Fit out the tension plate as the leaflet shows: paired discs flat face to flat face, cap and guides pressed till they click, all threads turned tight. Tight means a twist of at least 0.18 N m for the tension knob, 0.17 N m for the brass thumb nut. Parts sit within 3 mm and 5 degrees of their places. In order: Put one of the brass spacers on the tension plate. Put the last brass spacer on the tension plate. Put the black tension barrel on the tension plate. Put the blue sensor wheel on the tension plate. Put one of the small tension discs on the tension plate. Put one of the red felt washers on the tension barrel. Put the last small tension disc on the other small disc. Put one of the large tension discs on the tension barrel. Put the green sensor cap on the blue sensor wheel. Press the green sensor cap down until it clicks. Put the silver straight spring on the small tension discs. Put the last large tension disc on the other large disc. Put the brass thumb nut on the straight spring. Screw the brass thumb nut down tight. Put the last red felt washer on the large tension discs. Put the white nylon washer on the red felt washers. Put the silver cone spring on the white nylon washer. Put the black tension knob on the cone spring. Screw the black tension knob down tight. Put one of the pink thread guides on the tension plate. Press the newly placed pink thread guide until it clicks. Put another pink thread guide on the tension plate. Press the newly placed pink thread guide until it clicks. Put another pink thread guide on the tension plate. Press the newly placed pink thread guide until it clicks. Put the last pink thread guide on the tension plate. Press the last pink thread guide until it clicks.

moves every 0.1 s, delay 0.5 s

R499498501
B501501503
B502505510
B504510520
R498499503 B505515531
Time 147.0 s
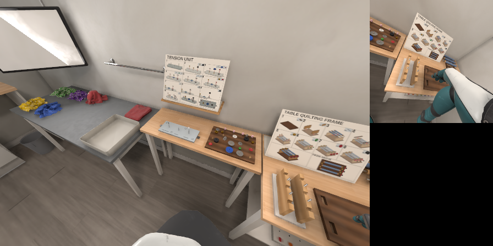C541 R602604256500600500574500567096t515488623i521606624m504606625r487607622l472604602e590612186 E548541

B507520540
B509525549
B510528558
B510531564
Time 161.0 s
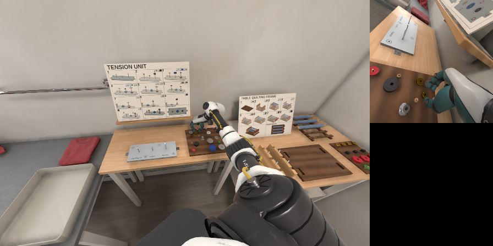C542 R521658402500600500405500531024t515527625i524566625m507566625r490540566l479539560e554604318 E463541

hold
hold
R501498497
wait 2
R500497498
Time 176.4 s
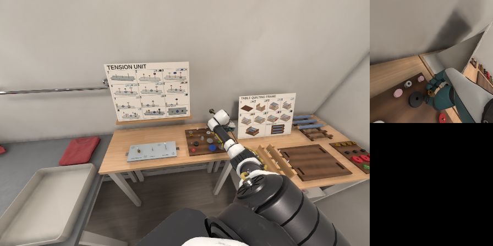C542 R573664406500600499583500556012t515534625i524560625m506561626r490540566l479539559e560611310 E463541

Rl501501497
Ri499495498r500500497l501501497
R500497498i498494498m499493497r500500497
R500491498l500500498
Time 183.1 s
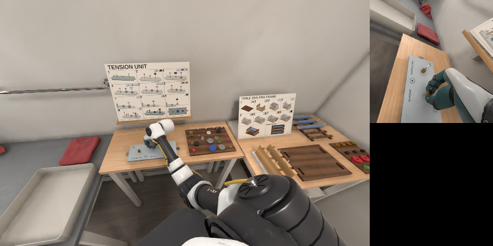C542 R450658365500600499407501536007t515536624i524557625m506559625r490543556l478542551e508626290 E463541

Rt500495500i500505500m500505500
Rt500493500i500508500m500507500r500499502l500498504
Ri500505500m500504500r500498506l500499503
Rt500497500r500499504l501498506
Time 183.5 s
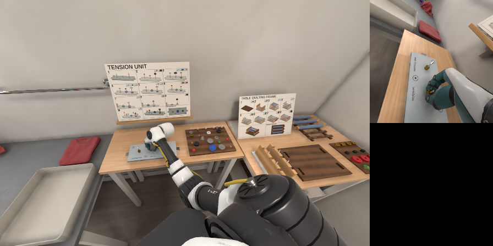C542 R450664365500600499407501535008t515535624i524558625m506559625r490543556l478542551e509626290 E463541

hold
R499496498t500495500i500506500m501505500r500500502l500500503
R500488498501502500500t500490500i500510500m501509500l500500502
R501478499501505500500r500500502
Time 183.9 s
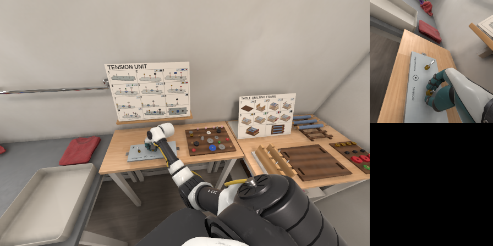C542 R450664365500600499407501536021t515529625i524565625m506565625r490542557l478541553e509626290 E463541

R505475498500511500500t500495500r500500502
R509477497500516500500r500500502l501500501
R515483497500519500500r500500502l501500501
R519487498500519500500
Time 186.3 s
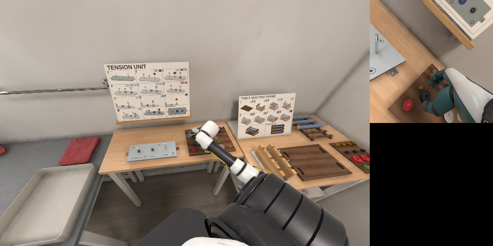C542 R519657378500600500467500594042t515518624i524576625m507575625r490540566l479539559e574617289 E463541

hold
R499499500
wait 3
R498502500
R498506500
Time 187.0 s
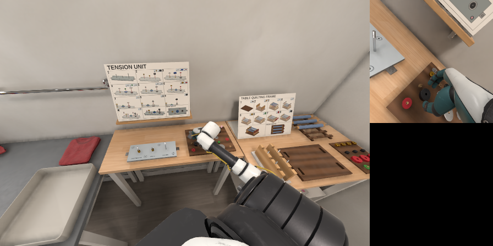C542 R520657378500600500467500594042t515518624i524576625m507575625r490540566l479539559e574617289 E463541

R498509500
R499510499
R499508499
R499506500t500505500i500496500m500495500
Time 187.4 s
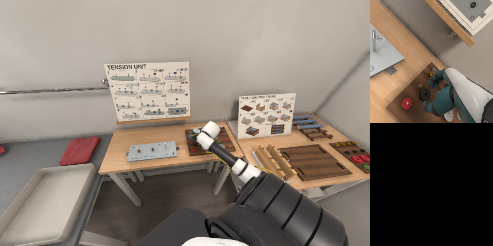C542 R519658378500600500467500594042t515518624i524576625m507575625r490540566l479539559e574618289 E463541

R499503500
Rt500505500i500496500m500495500
Rt500505500i500496500m500495500
Ri500496500m500495500
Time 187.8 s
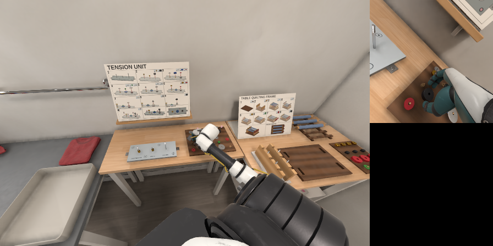C542 R519663378500600500467500594042t515518624i524576625m507575625r490540566l479539559e571620288 E463541

Rt500499500i500496500m499500500
Ri500496500
Ri500496500
Ri500496501
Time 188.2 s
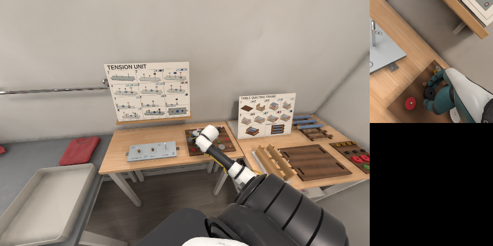C542 R519664378500600500467500594032t515524625i524571625m507569625r490540566l479539559e570621287 E463541

Rt500504499i499500500m500498499
Rt501509498i499499499m500496499r500500498l500500499
R500498499r500500497l500500497
R499491499i500496499
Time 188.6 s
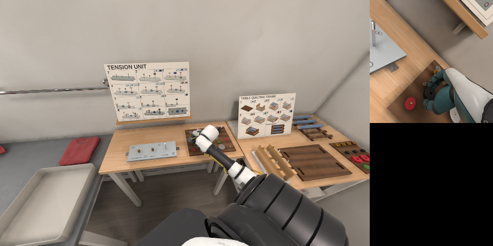C542 R519664378500600500467500594030t515522625i524566625m506569625r490540566l479539559e570621287 E463541

R498483499t500508499m500496499r500500497l501500497
R491479499500498500500t500509498i499495498m500495498r500500497
R482479497500496500500l501501498
R468479494500495500500t501510498i499495499m500495498r500501497l500501498
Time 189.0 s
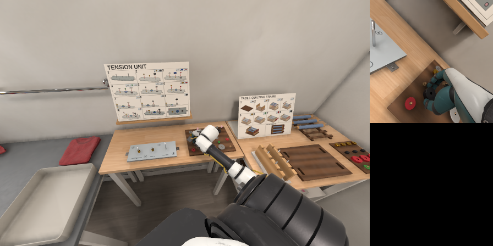C542 R519664378500600500467500594028t515525624i524566625m506568625r490540564l479539558e571620287 E463541

R457480492500494500500l500500498
R451481490500494500500r500501497l500500498
R450482489500494500500
R449483489500493500500
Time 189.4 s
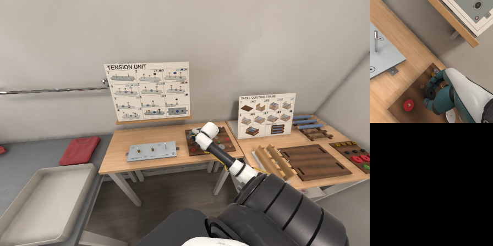C542 R516656378500600500464500593027t515525624i524566625m506568625r490540561l479540555e570620290 E463541

R450484489500493500500t500510498r500501499l500501499
R450484489500493500500
R453485489500494500500
R465493492500495500500r500501499l500501499
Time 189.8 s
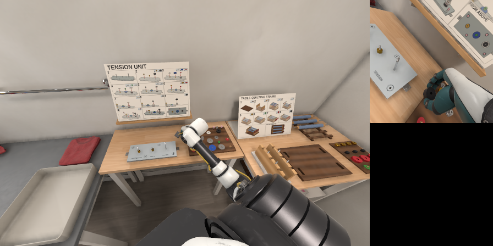C542 R496649374500600500456500590027t515525624i524566625m506568625r490541558l479540552e547629289 E463541

R479502494500496500500
R491504497500497500500
hold
R500498499
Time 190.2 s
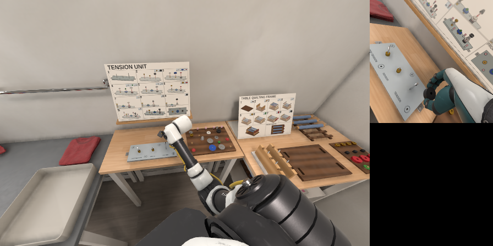C542 R475643369500600500447500585027t515525624i524566625m506568625r490542557l478541552e521630287 E463541

hold
R499498498
hold
hold
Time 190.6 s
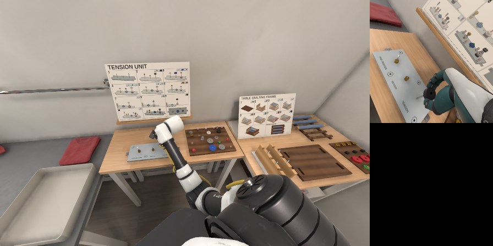C542 R470644368500600500443501582027t515525624i524566625m506568625r490542556l478542551e516630286 E463541

hold
hold
R501498498
hold
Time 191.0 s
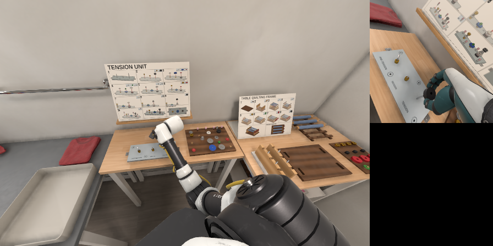C542 R470644368500600500443500582027t515525624i524566625m506568625r490542556l478542551e516630285 E463541

R500498499
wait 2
R499500498
R499501498
R499502498
R499502499
R500503499
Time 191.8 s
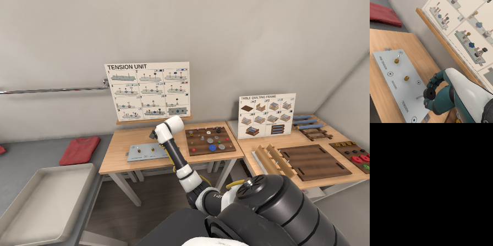C542 R470644368500600500443500582027t515525624i524566625m506568625r490542556l478542551e516630285 E463541

R500503499
hold
hold
hold
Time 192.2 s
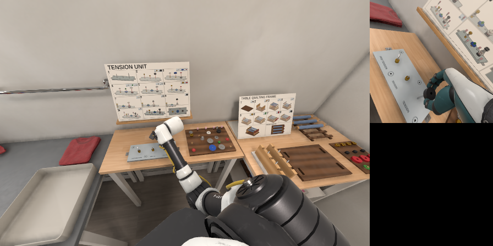C542 R470645368500600500443500582027t515525624i524566625m506568625r490542556l478542551e516630285 E463541

R500508498
R500517498
R500522499
R500521499
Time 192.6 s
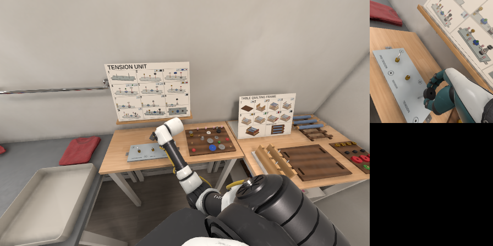C542 R470647368500600500443500582027t515525624i524566625m506568625r490542556l478542551e516631284 E463541

R500521499
R500521498
R500516498
R500510499t500507499i500496499m500496499
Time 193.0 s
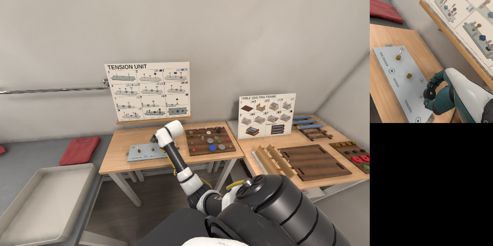C542 R470653368500600499443501582027t515525624i524566625m506568625r490542556l478542551e518631282 E463541

R500505499t500502500i500499500m500499500
Rt500499500i500501500m500501500
Rt500497500i500503500m500503500
Rt500495500i500505500m500505500
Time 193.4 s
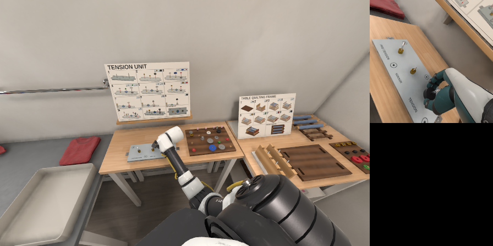C542 R470662368500600500443501582027t515525624i524566625m506568625r490542556l478542551e519632280 E463541

Rt500494500i500509500m500507500r500500503l500498504
Rt501496500i500507500m500504500r500499504l500499503
Rt501499500r500500505l501498506
Rr500500504l501500503
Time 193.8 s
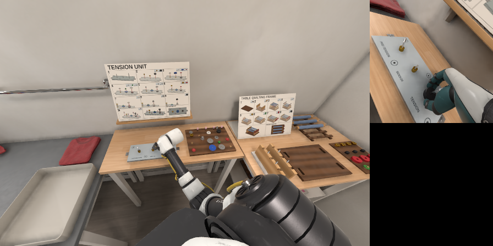C542 R470664368500600500443500582031t514523624i524567625m506570625r490542556l478542551e519633280 E463541

R499497499t500495500i500505500m500505500r500500504l500500503
R499490499500502500500l500500502
R501483499500504500500
R510482499500510500500r500499501
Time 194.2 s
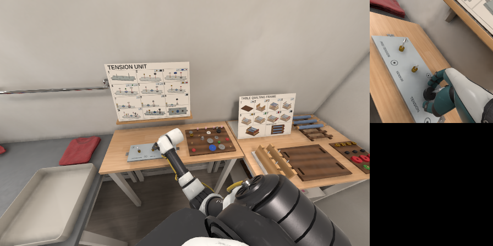C542 R470664368500600500443500582043t515518624i524575625m506575625r490542560l478540555e519633280 E463541

R520485499500515500500r500499501l500500501
R532489500500518500500
R540490500500519500500r500499501
R544492500500519499500l501499501
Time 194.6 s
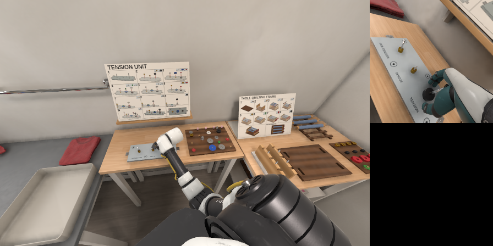C542 R470660368500600500446500584052t515514624i524580625m506580625r490542564l478540558e518632280 E463541

R545494499500519499500r500500501
R544496499500519500500
R543496499500518500500
R542497500500518499500
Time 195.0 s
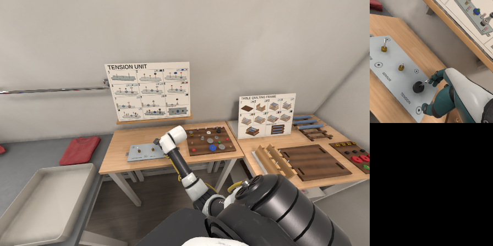C542 R483656368500600500469500595052t515513624i524580625m506580625r490541565l478540559e526634279 E463541

R542498500500519499500
R542499500500519499500
R542498500500519500500
R545498500500519500500
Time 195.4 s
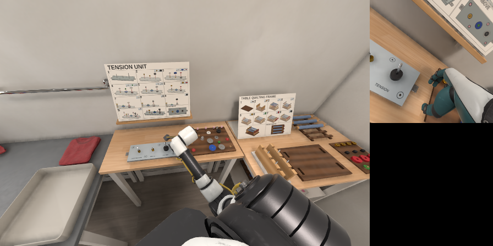C542 R501654369499600500496500600052t515513624i524580625m506580625r490540566l479539560e541633279 E463541

R547498499499519499500
R547499499499519499500
R543501500500518500500
R531505500500517500500
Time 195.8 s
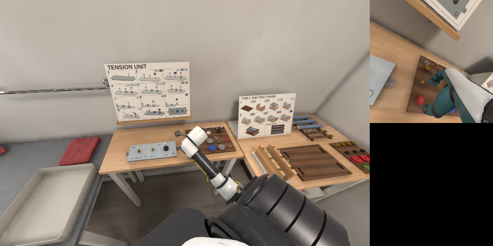C542 R520654369500600500524500597052t515513624i524580625m506580625r490540566l479539560e558629281 E463541

R519508500500515500500
R508505500500509499500
hold
hold
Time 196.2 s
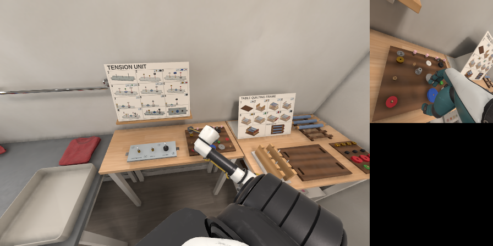C542 R540654369500600500550500587052t515513624i524580625m506580625r490540566l479539560e578617285 E463541

hold
hold
hold
R498499500
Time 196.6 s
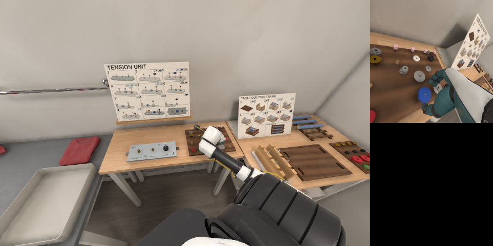C542 R545657369500600500562500579052t515513624i524580625m506580625r490540566l479539560e579616285 E463541

hold
hold
R499499500
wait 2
R499502500
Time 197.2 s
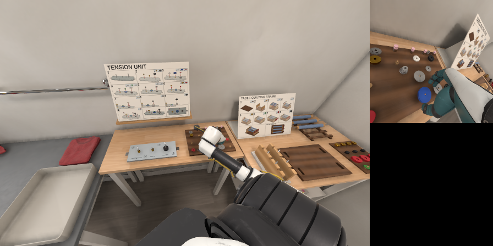C542 R545657369500600500562500579052t515513624i524580625m506580625r490540566l479539560e578617285 E463541

R499506500
R499509500
R498509499
R499508499
R499505500t500505500i500495500m500495500
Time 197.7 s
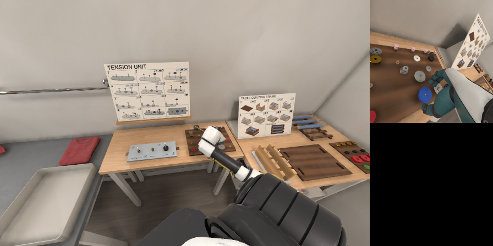C542 R545657369500600500562500579052t515513624i524580625m506580625r490540566l479539560e578617285 E463541

R499503500
R499501500t500505500i500495500m500495500
Rt500504500i500495500m500495500
Rt500504500i500495500m500495500
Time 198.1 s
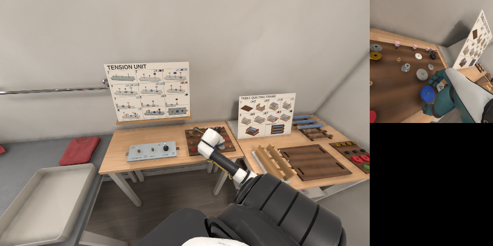C542 R545662369500600500562500579052t515513624i524580625m506580625r490540566l479539560e575620283 E463541

Rt500504500i500495500m500495500
Rt500502500i499499500m500499500
Rt501508499i499497499m500498499r500500498l500500498
Rt501514497i499494498m500495498r500500497l500500497
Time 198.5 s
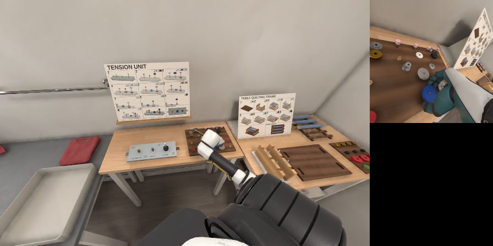C542 R545663370500600500562500579042t515518624i524575625m506575625r490540566l479539560e574620282 E463541

Rt501515497m500494498l501500497
Rt501515497i499492499m500492498r500500497l501501497
R499497499r500500497
R499487499l500500498
R499478499500499500500r499500497l500500498
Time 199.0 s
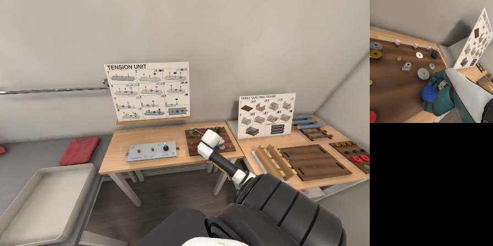C542 R545663370500600500562500579038t515519625i524572625m506573625r490540565l479539559e574620282 E463541

R498481499500496500500
R495489499500492500500r500501497l500501498
R488492497500487500500
R480492495500483500500
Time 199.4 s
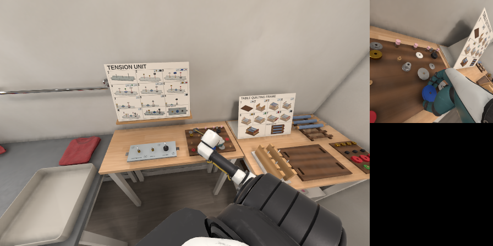C542 R545662369500600500562500579037t515521624i524572626m506572625r491540561l479540555e575619283 E463541

R472491494500482500500t500515497r499501498l500501499
R465491493500482500500
R460491492500481500500
R458491491500481500500r500502499l500501499
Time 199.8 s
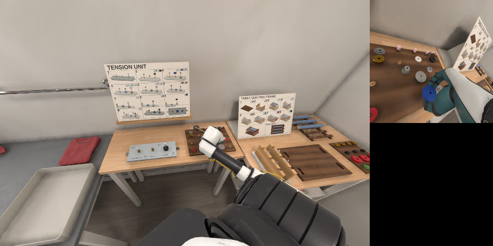C542 R544656369500600500555500584037t515520624i524572626m506572625r490541558l479540553e580615284 E463541

R458491491500481501500
R459491492500481501500
R460491492500481500500
R461491492500482500500
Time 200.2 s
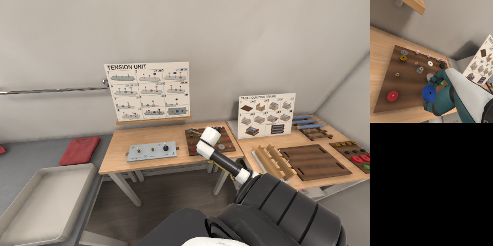C542 R531653367500600500531500595037t515520624i524572626m506572625r490542556l478541552e572622281 E463541

R462491492500482500500
R461491491500481500500
R462491491500481500500
R463491492500482501500
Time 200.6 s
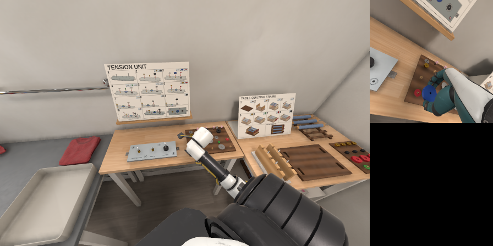C542 R514649363500600500503500600037t515520624i524572626m506572625r490543556l478542551e556630278 E463541

R462492493500481501500
R462493493500481500500
R461495495500481500500
R461497498500482500500
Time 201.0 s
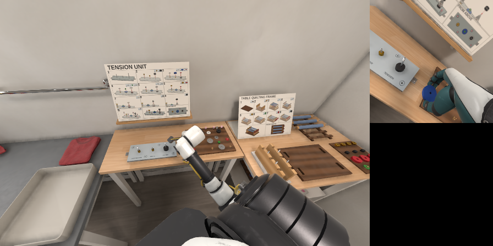C542 R498646360501600500475501597037t515520624i524572626m506572625r490543556l478542551e540634276 E463541

R461501502500482500500
R461504505500482501500
R461508509500482501500
R462512512500482501500
